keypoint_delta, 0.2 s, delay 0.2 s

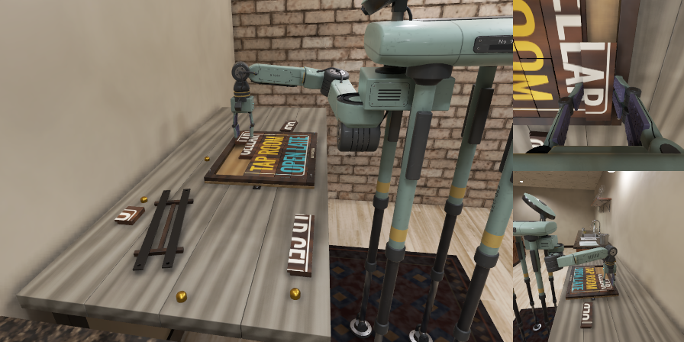R -68 431 1296, 0 100 0, -98 0 19, 48. Base. Camera 479, -2 42 91, 100 4 0

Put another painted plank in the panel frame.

R499505503490500502509500499 B500500500
